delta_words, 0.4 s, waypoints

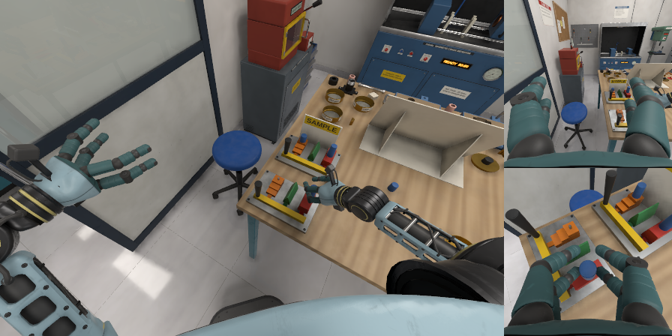R 206 621 371, -35 69 63, 88 1 48, 20, tips 19 -18 131, 19 18 131, -19 19 131, -19 -19 131. L -250 299 273, 48 7 87, 88 2 -48, 112, tips 19 66 131, 19 -66 131, -19 -66 131, -19 66 131. Base. Camera 749, 0 81 59, 100 0 0

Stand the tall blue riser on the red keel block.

R left 3 down 9 open 1i500500500m500492498r500509497 L tipaway 0 B500500500
